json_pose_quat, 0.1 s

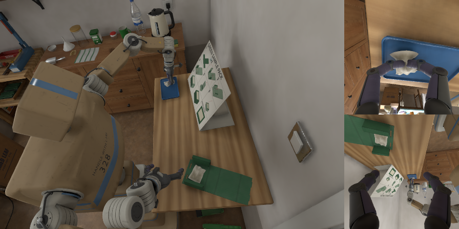R 334 -89 209, 16 63 -76, -97 24 0, 103, tips 0 -60 146, 0 59 147. L 333 601 8, -13 -4 -99, 27 -96 0, 1, tips 0 16 129, 0 -1 129. Base. Camera 464 -380 922, -11 61 -79, 99 -3 -16
{"right": {"position": [0.334, -0.089, 0.209], "rotation": [0.272, -0.579, 0.739, 0.211], "gripper": 0.103, "thumb": [0.000, -0.060, 0.146], "index": [0.000, 0.059, 0.147]}, "left": {"position": [0.333, 0.601, 0.008], "rotation": [0.009, 0.988, 0.137, -0.069], "gripper": 0.001, "thumb": [0.000, 0.016, 0.129], "index": [0.000, -0.001, 0.129]}, "base": [0.000, 0.000, 0.000]}

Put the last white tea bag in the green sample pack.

{"right": {"thumb": [0.000, -0.059, 0.146]}, "left": {"position": [0.333, 0.601, 0.021], "gripper": 0.000, "thumb": [0.000, 0.011, 0.128], "index": [0.000, 0.006, 0.125]}, "base": [0.000, 0.000, 0.001]}
